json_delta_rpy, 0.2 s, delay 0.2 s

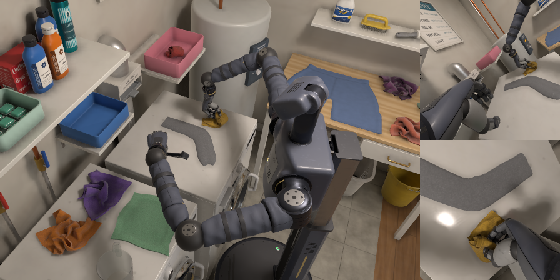R 331 -564 901, -71 1 -70, 70 -2 -71, 8, tips 16 38 123, 21 60 124, 4 61 125, -12 56 121, -28 58 109. L 541 -123 1092, 6 -43 -90, -12 89 -44, 41, tips 15 -19 124, 21 -75 126, 4 -75 126, -13 -75 122, -28 -78 110. Base. Camera 334 937 2224, 1 -70 -71, -100 -8 6

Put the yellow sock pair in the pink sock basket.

{"right": {"position": {"x": 2.2, "y": 1.0, "z": -3.7}, "rotation": {"roll": 0.0, "pitch": 1.1, "yaw": 0.9}, "grip": 0.05}}
